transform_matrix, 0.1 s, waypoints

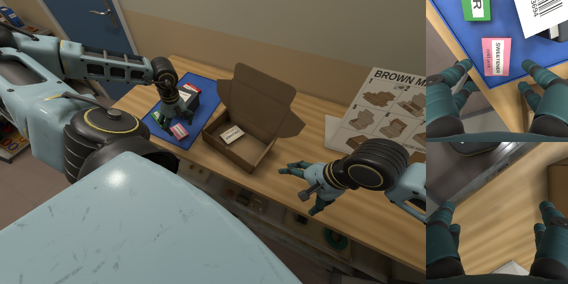R 383 -21 960, 3 13 -99, 23 96 13, 112, tips 18 -66 131, 19 66 131, -19 66 131, -19 -66 131. L 271 432 935, 0 0 -100, 100 -10 0, 67, tips 19 42 131, 19 -41 131, -19 -41 131, -19 41 131. Base. Head 47 57. Camera 100 52 1427, 37 39 -84, 73 -69 0
right matrix: -0.971 0.235 0.032 0.383 0.237 0.963 0.130 -0.021 0.000 0.134 -0.991 0.960; gripper: 0.112; thumb: 0.018 -0.066 0.131; index: 0.019 0.066 0.131; middle: -0.019 0.066 0.131; ring: -0.019 -0.066 0.131
left matrix: 0.099 0.995 -0.004 0.271 0.995 -0.099 0.000 0.432 -0.001 -0.004 -1.000 0.935; gripper: 0.067; thumb: 0.019 0.042 0.131; index: 0.019 -0.041 0.131; middle: -0.019 -0.041 0.131; ring: -0.019 0.041 0.131
base: 0.000 0.000 0.000
head: 0.815 1.000

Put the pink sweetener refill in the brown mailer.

right matrix: -0.972 0.235 0.032 0.384 0.237 0.963 0.130 -0.020 0.000 0.134 -0.991 0.959; gripper: 0.111
left matrix: 0.085 0.996 -0.001 0.270 0.996 -0.085 0.003 0.431 0.003 -0.002 -1.000 0.902; gripper: 0.063; thumb: 0.019 0.039 0.131; index: 0.019 -0.038 0.131; middle: -0.019 -0.037 0.131; ring: -0.019 0.037 0.131
head: 0.803 1.000
